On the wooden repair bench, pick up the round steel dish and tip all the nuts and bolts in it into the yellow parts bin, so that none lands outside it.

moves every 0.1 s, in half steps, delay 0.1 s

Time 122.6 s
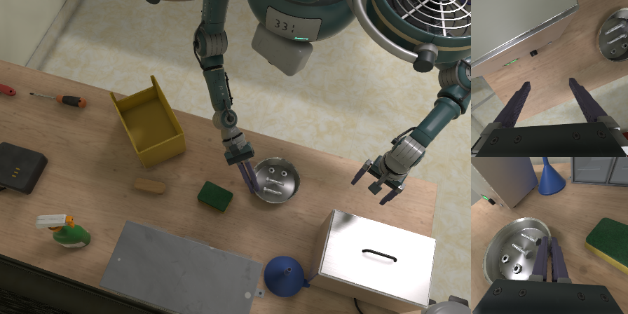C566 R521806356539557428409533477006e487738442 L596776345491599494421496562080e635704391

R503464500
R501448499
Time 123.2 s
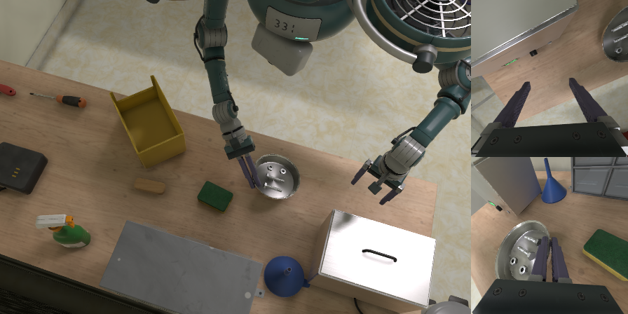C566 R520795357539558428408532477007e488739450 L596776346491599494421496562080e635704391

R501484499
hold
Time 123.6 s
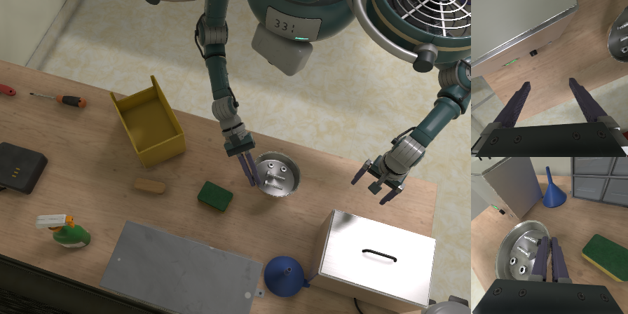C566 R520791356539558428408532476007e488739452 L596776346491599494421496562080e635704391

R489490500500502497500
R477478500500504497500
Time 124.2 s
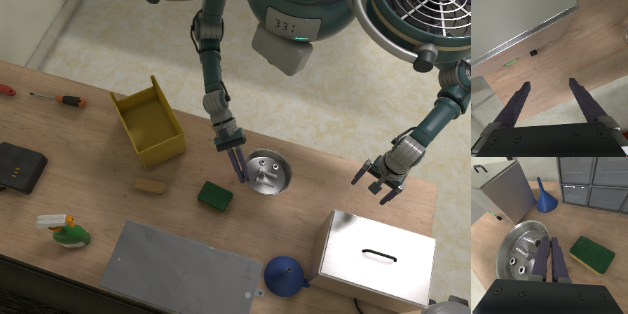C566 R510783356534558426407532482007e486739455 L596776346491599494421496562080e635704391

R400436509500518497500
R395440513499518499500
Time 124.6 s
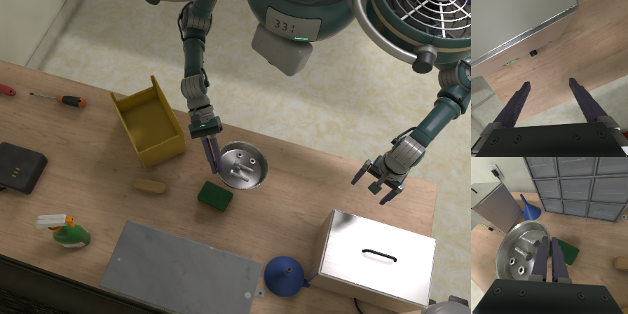C566 R490771359525558422406532493007e477737460 L596776346491599494421496562080e635704391

R391460526500520497500
R388466532500520500500
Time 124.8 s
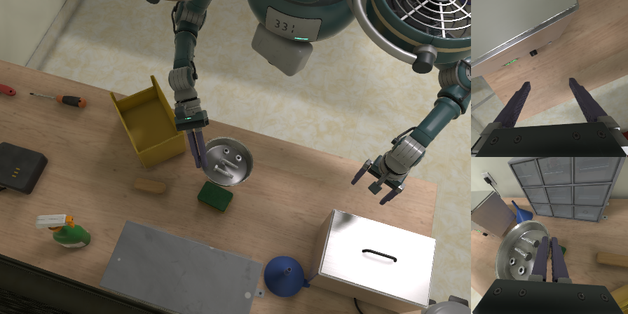C566 R480767361520558421405532500007e473735463 L596776346491599494421496562080e635704391

R389472539500520500500
R388478543500522500500
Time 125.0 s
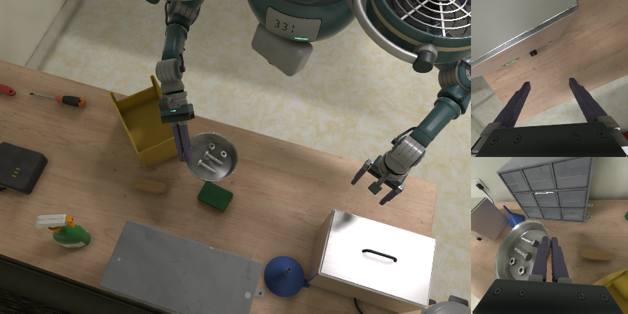C566 R469763364514558420405532506007e468732466 L596776346491599494421496562080e635704391

R389482547499522499500
R391488552500520497500
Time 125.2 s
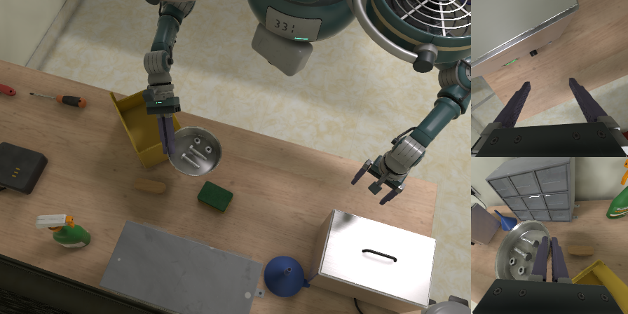C566 R458761369509558419406532513007e465729471 L596776346491599494421496562080e635704391

R392494559500520497500
R395498561500518497500
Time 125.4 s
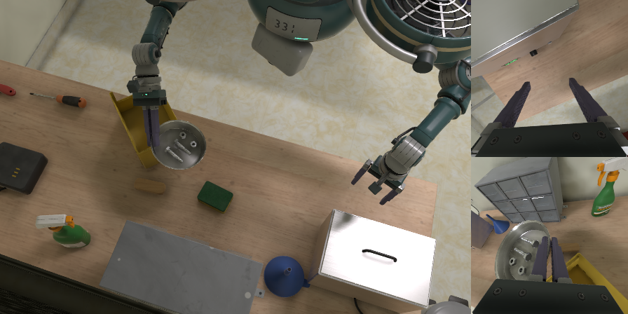C566 R447760374504558418408533519007e462726475 L596776346491599494421496562080e635704391

R399502566499518499500
R400502570499520499500
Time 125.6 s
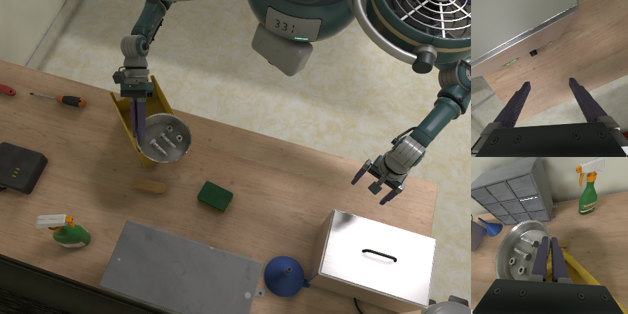C566 R437760380499558418409534524007e460722479 L596776346491599494421496562080e635704391

R405506574500520497500
R405508577500518497500
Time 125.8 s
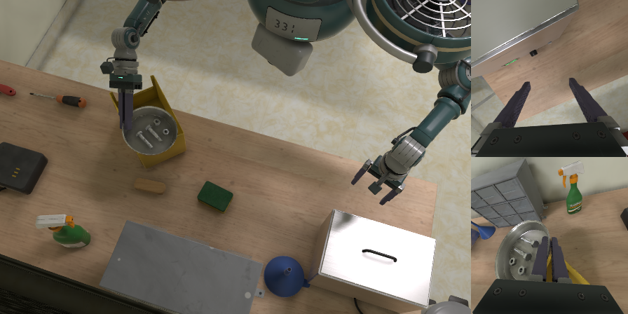C566 R427760387494557418411534530007e460720482 L596776346491599494421496562080e635704391

R409512579500518497500
R415514581500518497500
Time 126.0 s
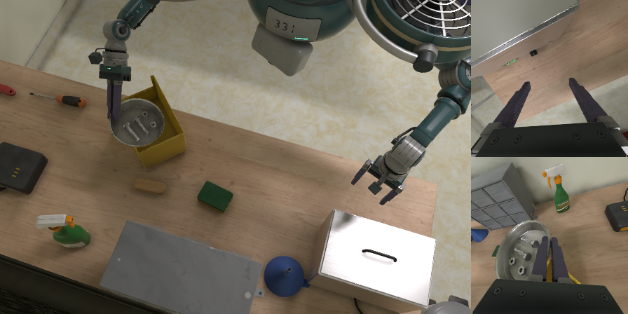C566 R417761395490557419413534535007e460718484 L596776346491599494421496562080e635704391

R424514577500516500500
R434512570500514500500
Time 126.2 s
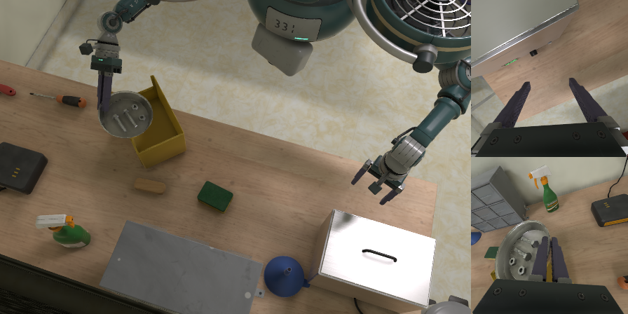C566 R409763403485557419415535540007e460718485 L596776346491599494421496562080e635704391

R452510553
R470506535500506497500
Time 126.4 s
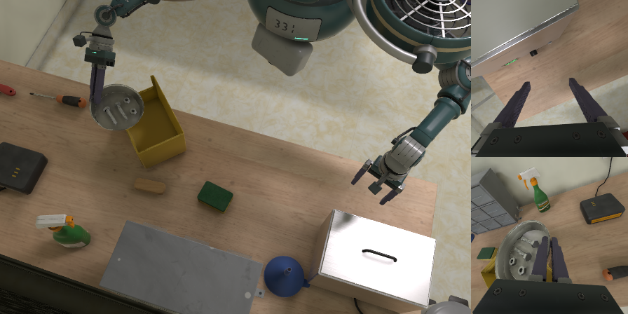C566 R403764409482557420417534544007e460718486 L596776346491599494421496562080e635704391

R486502517
hold
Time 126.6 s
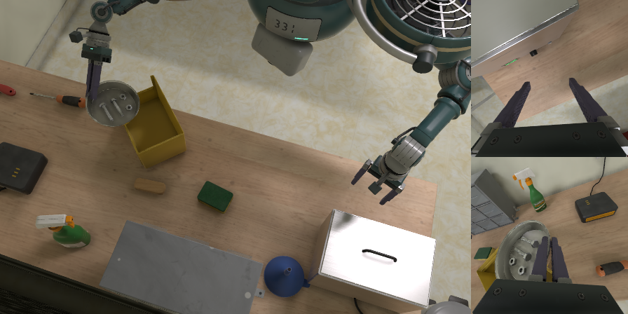C566 R400764412481558421418534545007e460718485 L596776346491599494421496562080e635704391

R500500500
hold
hold
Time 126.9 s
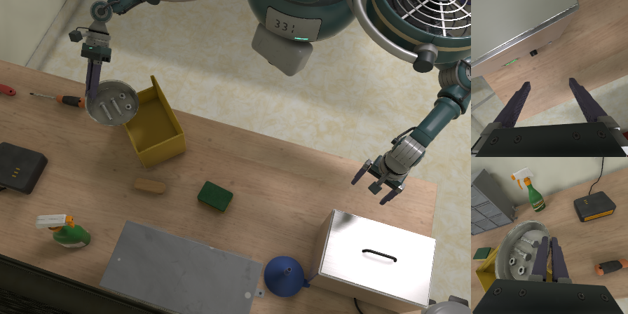C566 R400764413480558421418534545007e460718485 L596776346491599494421496562080e635704391

R500492500499500504500
R500486500500500511500
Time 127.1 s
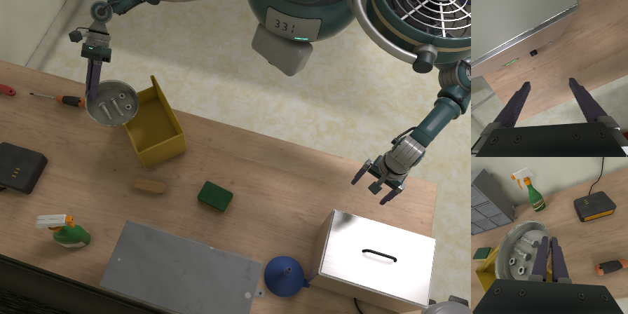C566 R400764413480558421418534545007e460718485 L596776346491599494421496562080e635704391

R503478500501500521500
R507472499503500531500
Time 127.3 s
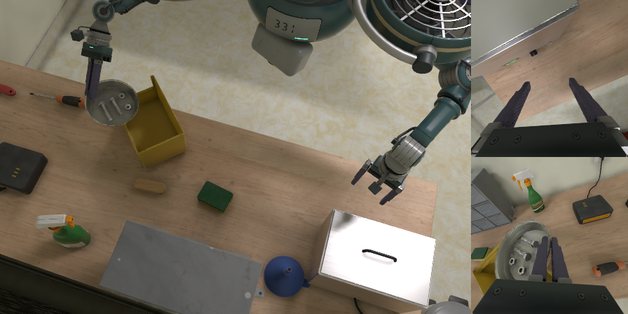C566 R400763413477557421416529546007e461718486 L596776346491599494421496562080e635704391

R511468497503498537500
R513468496504496538500e534506526
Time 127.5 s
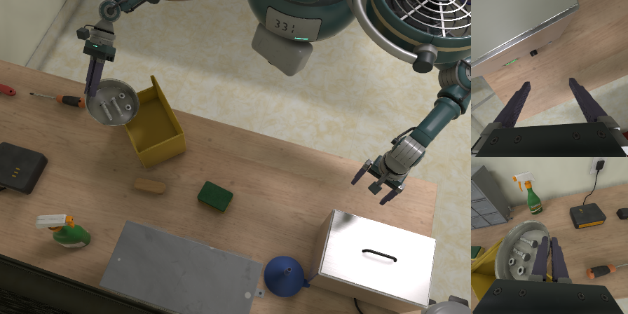C566 R401760412470555422413518546007e463718489 L596776346491599494421496562080e635704391

R516468496505496537500e532506521
R517466497504498538500
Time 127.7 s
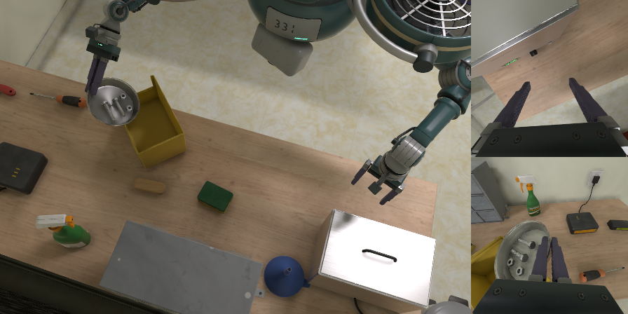C566 R402757412464552423411505545007e466718492 L596776346491599494421496562080e635704391

R521464496504498538500
R523466495504496538500
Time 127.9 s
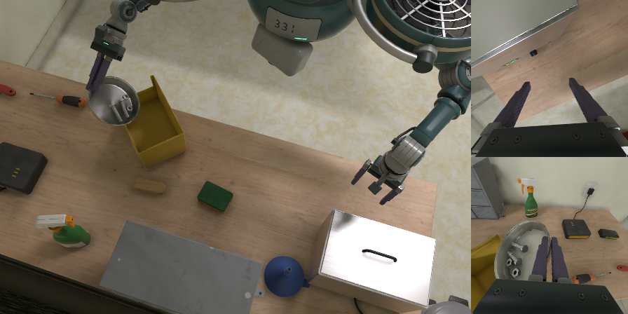C566 R404754412457548423411492545007e470719494 L596776346491599494421496562080e635704391

R524468493505496537500
R527474493505498537500
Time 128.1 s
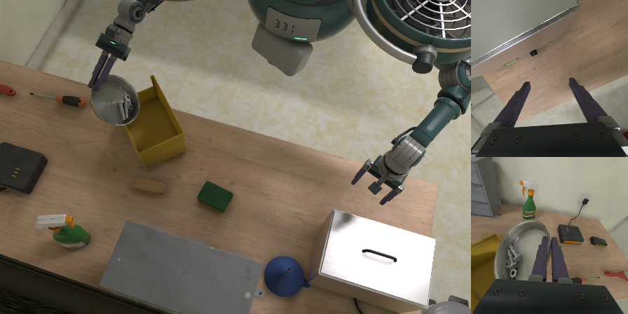C566 R406751412452543424412479543007e474720496 L596776345491599494421496562080e635704391

R530478493507498538500
R531482492505496540500
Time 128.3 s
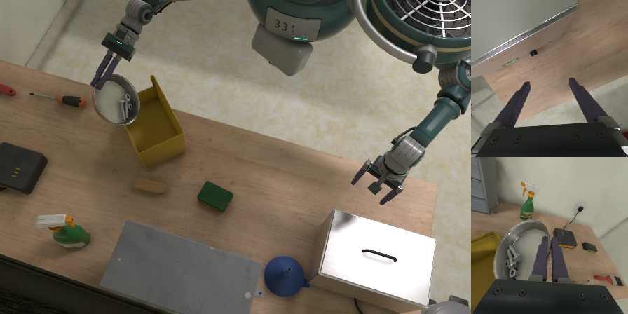C566 R409749411447539425416466542007e479722496 L596776346491599494421496562080e635704391

R534486492505496540500
R535492493505498540500
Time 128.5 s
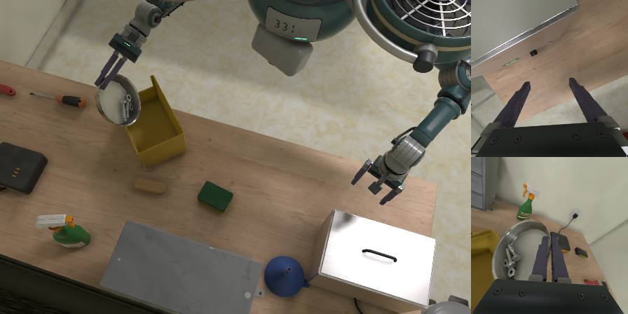C566 R412747410443532425421454541006e484725495 L596776346491599494421496562080e635704391

R538496493505498540500
R540498492505498540500
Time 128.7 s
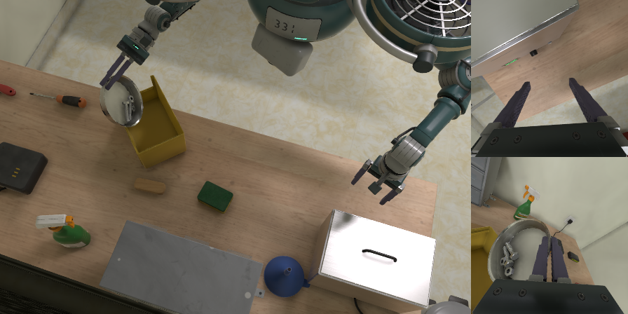C566 R416747410439526425428443539006e490727494 L596776346491599494421496562080e635704391

R542500492507498538500
R545500492505500540500
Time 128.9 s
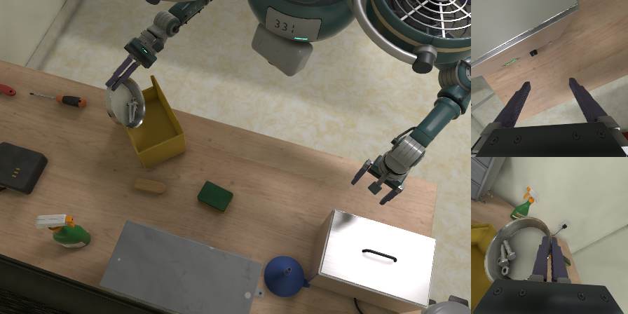C566 R420747409436519426437432537006e496728493 L596776346491599494421496562080e635704391

R547500493505498540500
R547500493505498540500e523494503
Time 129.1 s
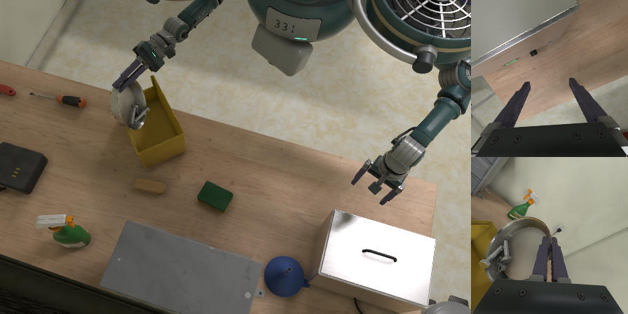C566 R424747409434511426447423536006e501729492 L596776346491599494421496562080e635704391

R547500493505500540500e507492510
R545500495504500541500e496494510
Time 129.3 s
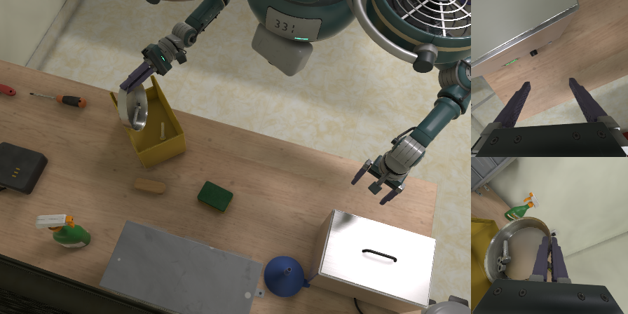C566 R429747408433503426457416534006e504729492 L596776345491599494421496562080e635704391

R548502495505500542500e487496507
R550502493505498540500e482498504
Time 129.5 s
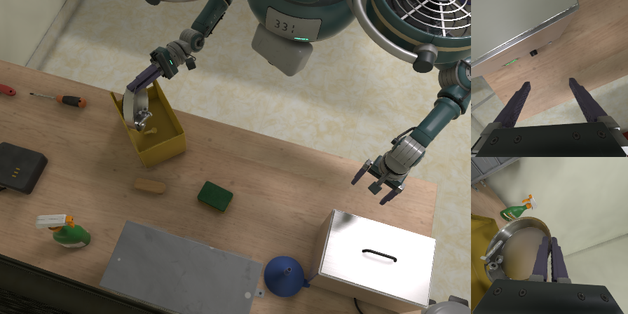C566 R434747407433495426470411533006e504728493 L596776346491599494421496562080e635704391

R547504493504500538500e480502500
R544504493504500538500e482508493
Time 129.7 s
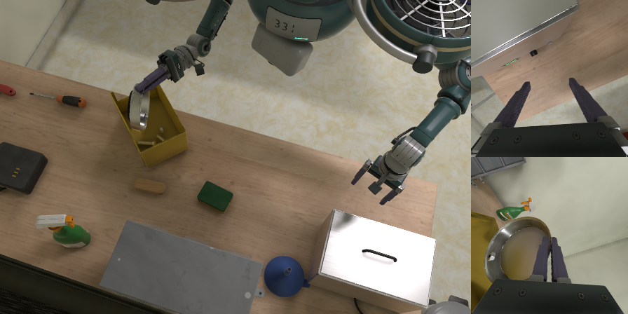C566 R439748407434488426482407531006e503728493 L596776345491599494421496562080e635704391

R534504495503500531500e483508491
R524502496503498520500e487506493
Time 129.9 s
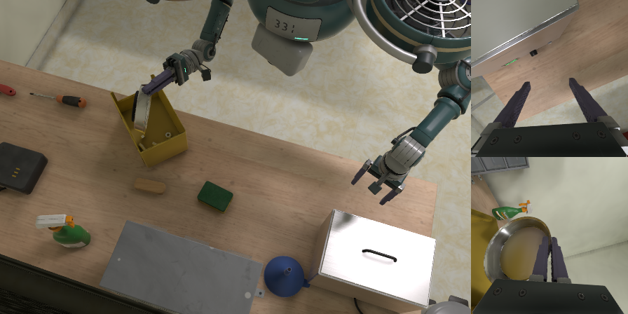C566 R443749406436480426494405530006e501728493 L596776346491599494421496562080e635704391

R511500497501498510500e492502497
Re497502497
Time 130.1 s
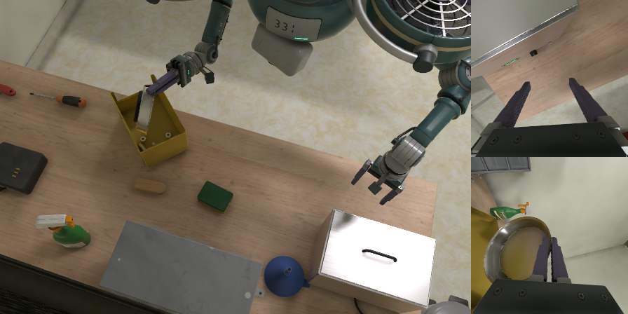C566 R445749406438478425499404529006e500729492 L596776346491599494421496562080e635704391

hold
hold
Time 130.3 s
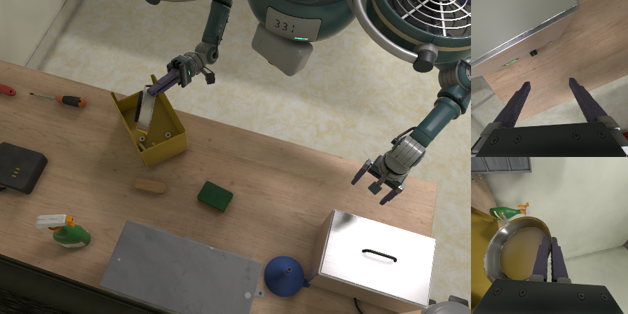C566 R446749406438477425500404529006e500729492 L596776346491599494421496562080e635704391

hold
R500498500499500501500e479498504
Re458496508
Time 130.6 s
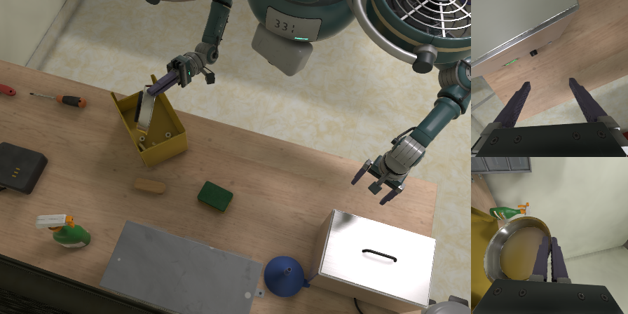C566 R446749406438477425500404529006e500729492 L596776346491599494421496562080e635704391

Re443492508
Re442490504
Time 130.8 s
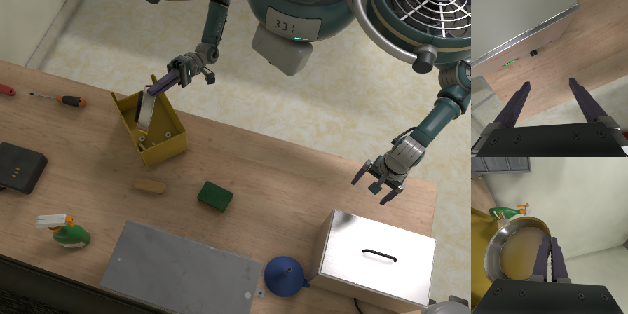C566 R446749406438477425500404529006e496729493 L596776346491599494421496562080e635704391

Re441490500
Re439490495
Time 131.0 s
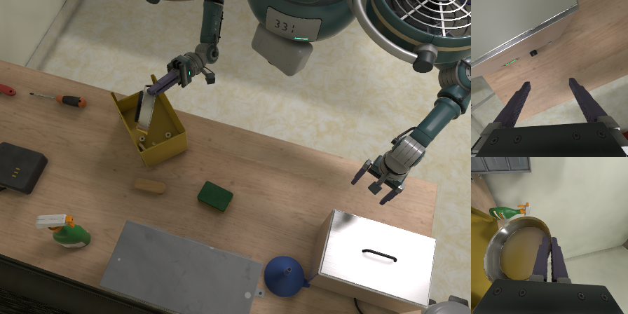C566 R446749406438477425500404529006e490728493 L596776345491599494421496562080e635704391

Re438490491
Re441490485
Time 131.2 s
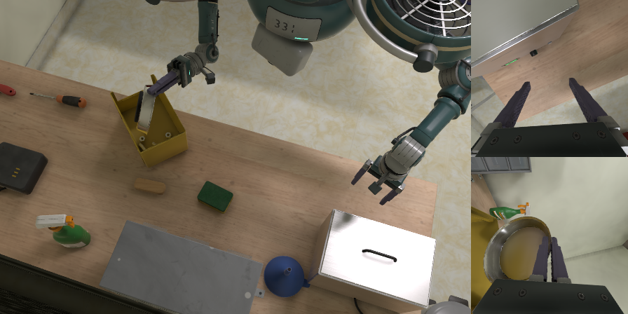C566 R446749406438477425500404529006e484727493 L596776346491599494421496562080e635704391

Re442490481
Re444490477
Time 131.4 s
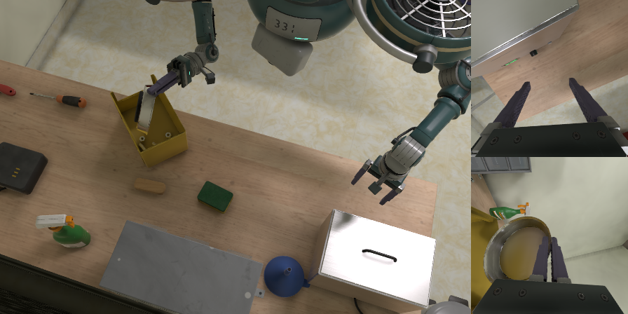C566 R446749406438477425500404529006e478725492 L596776346491599494421496562080e635704391

Re445490473
Re448490470
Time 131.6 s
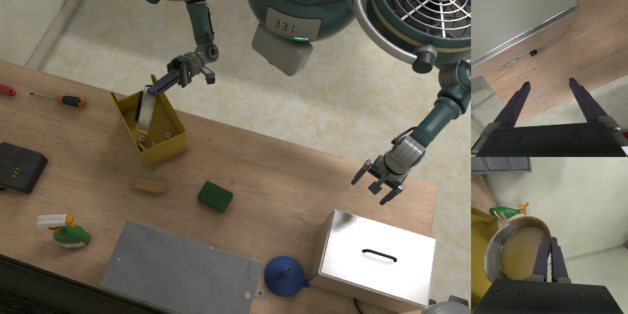C566 R446749406438477425500404529006e473724490 L596776346491599494421496562080e635704391

Re454490467
Re458492466
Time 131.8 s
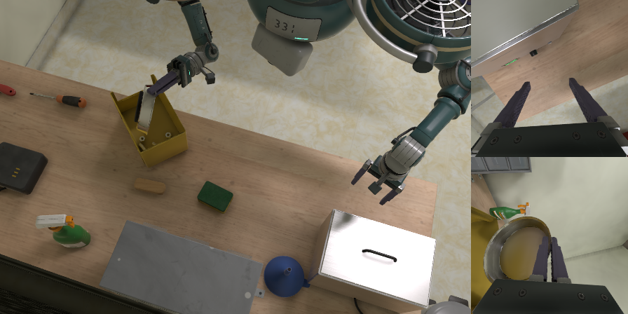C566 R446749406438477425500404529006e468723487 L596776346491599494421496562080e635704391

Re462492464
Re465492464
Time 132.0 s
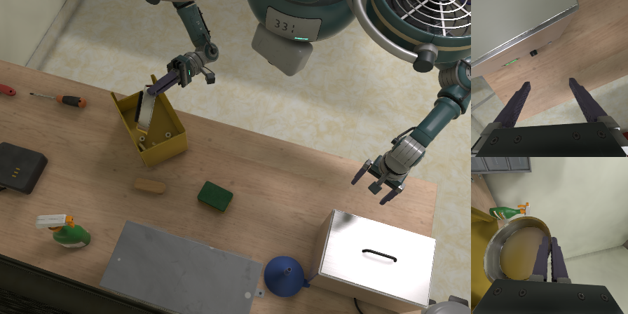C566 R446749406438477425500404529006e463722483 L596776346491599494421496562080e635704391

R496494499499500496500
R493488499500498489500
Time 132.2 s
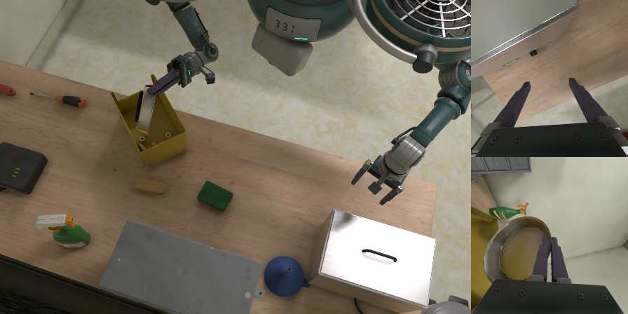C566 R446749406438477425500404529006e460721480 L596776346491599494421496562080e635704391

R492482494499494476500e470468501
R490476490497492466500
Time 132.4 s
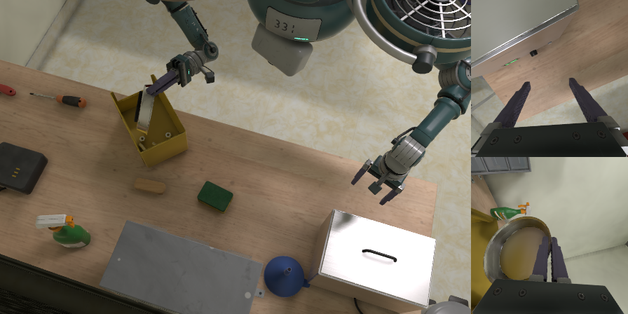C566 R445748406437480425496404529006e458720479 L596776345491599494421496562080e635704391

R493474482497490458500
R500474475499490450500
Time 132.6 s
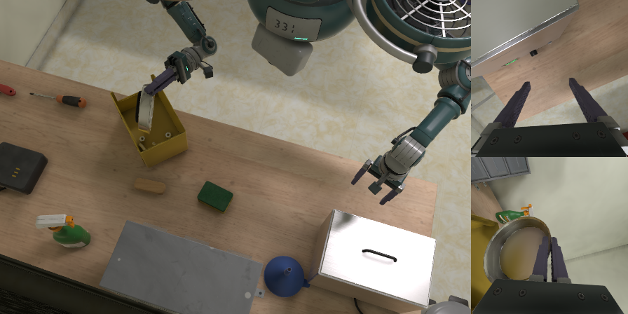C566 R444746405437487423484406529006e454715479 L596776345491599494421496562080e635704391

R507480468499488448500
R514486461502488448500
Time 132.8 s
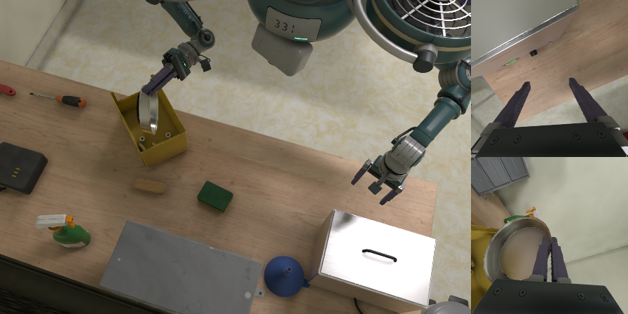C566 R444744403439498421467410528006e450710479 L596776346491599494421496562080e635704391

R522494456502488448500
R529498452502488448500
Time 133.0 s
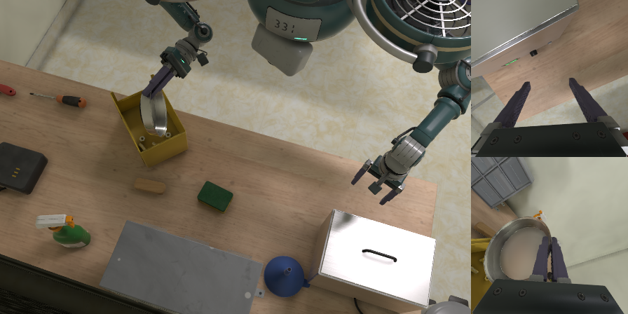C566 R445743399443510419450417525006e446704478 L596776346491599494421496562080e635704391

R536506451505488448500
R543512449506488449500
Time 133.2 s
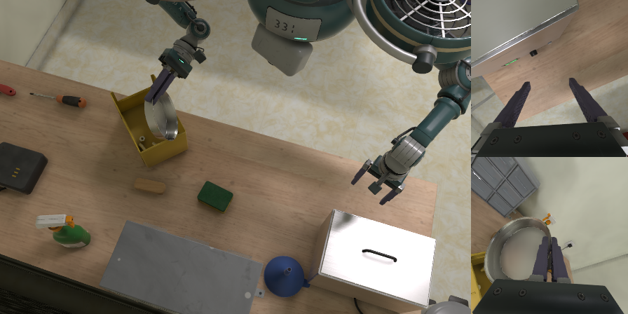C566 R448743394449521417434428522006e444701476 L596776346491599494421496562080e635704391

R550520448507488448500
R556526448507488448500
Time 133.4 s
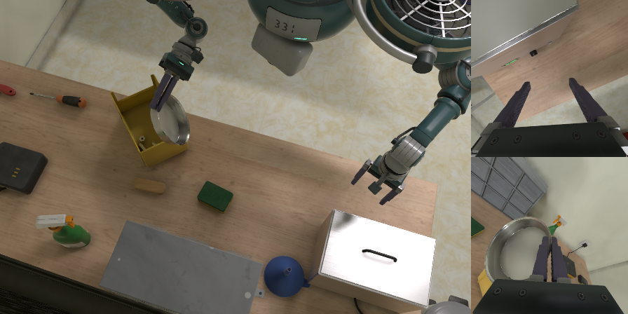C566 R452744390457532416422440517006e443699474 L596776346491599494421496562080e635704391

R561532448509488449500
R565538450510490451500
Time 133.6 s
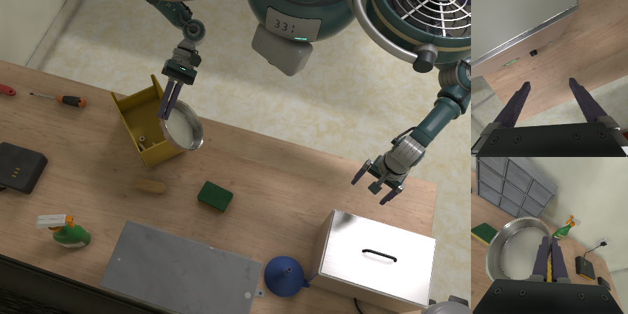C566 R458747384467541415412455512006e443700473 L596776346491599494421496562080e635704391

R571544450512490449500
R574548452513488448500
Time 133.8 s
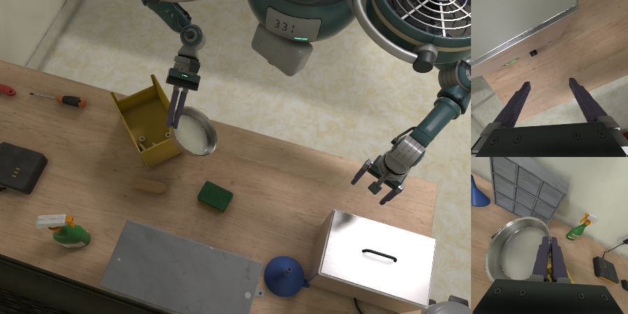C566 R464750379478549416405470508006e444704471 L596776346491599494421496562080e635704391

R577552455513488448500
R581558460515488449500
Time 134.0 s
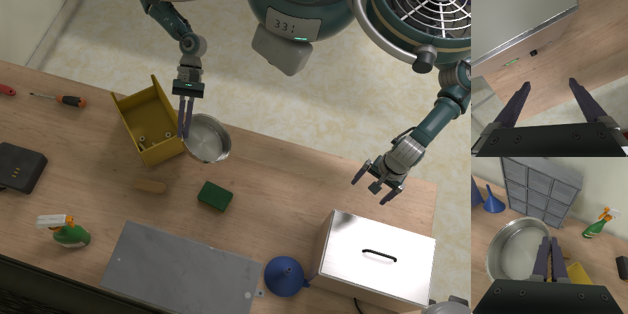C566 R471755375490556418401487503006e445709467 L596776346491599494421496562080e635704391

R582562464514488452500
R582566467516488453500
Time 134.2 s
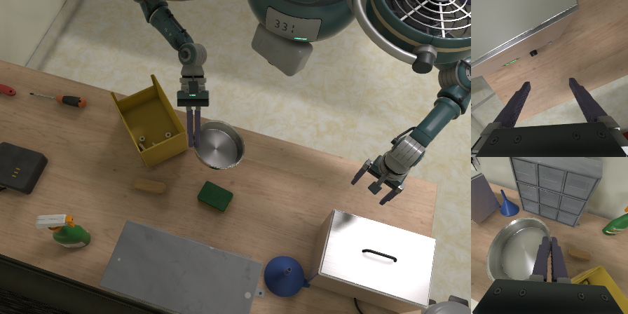C566 R479760370503560420400504499006e447713463 L596776346491599494421496562080e635704391

R585568470514488458500
R591570470513488468500
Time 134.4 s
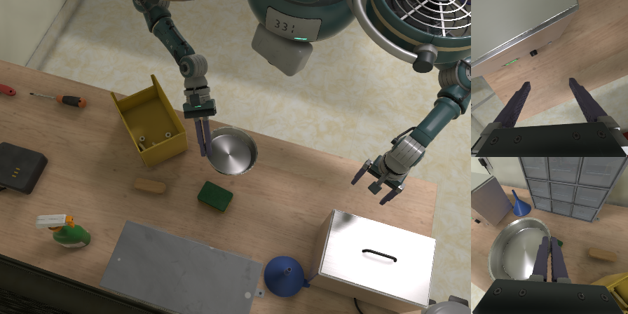C566 R487767367517563424402520495006e449717459 L596776346491599494421496562080e635704391

R596572470509486480500
R595574471506486492500
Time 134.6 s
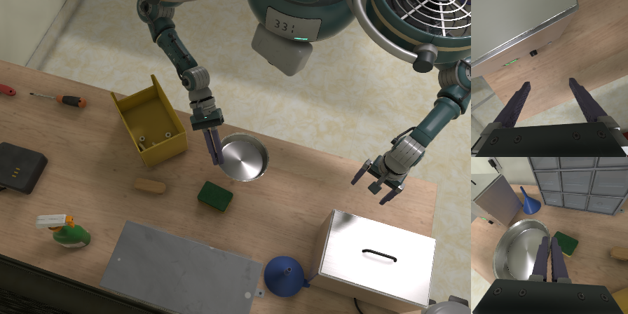C566 R496773364527563428406532493006e453721453 L596776346491599494421496562080e635704391

R591582475503484497500
R585590478501482499500
